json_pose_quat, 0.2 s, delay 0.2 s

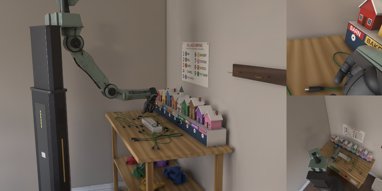R 698 -29 36, -16 44 -88, 94 35 1, 12, tips 22 34 129, 23 78 130, 8 52 89, -13 49 79. Base. Camera -1096 -1793 613, 70 69 -17, 70 -71 -2
{"arm": {"position": [0.698, -0.029, 0.036], "rotation": [0.197, -0.553, -0.797, -0.141], "gripper": 0.012, "thumb": [0.022, 0.034, 0.129], "index": [0.023, 0.078, 0.130], "middle": [0.008, 0.052, 0.089], "ring": [-0.013, 0.049, 0.079]}, "base": [0.000, 0.000, 0.000]}

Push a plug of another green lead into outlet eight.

{"arm": {"position": [0.695, 0.007, 0.019], "rotation": [0.217, -0.459, -0.854, -0.114], "index": [0.024, 0.078, 0.131], "middle": [0.008, 0.053, 0.089]}}
